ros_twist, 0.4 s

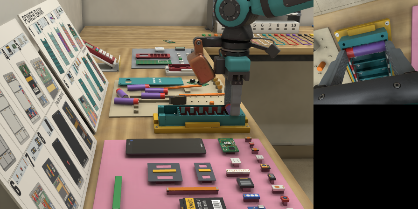R 628 -220 872, 0 0 -100, -23 97 0, 64. Camera 605 818 1208, 18 -93 -31, -98 -19 1

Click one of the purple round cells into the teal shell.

twist: {linear: {x: 0.002, y: 0.001, z: 0.002}, angular: {x: 0.00, y: 0.00, z: 0.00}}
gripper: {position: 0.079}
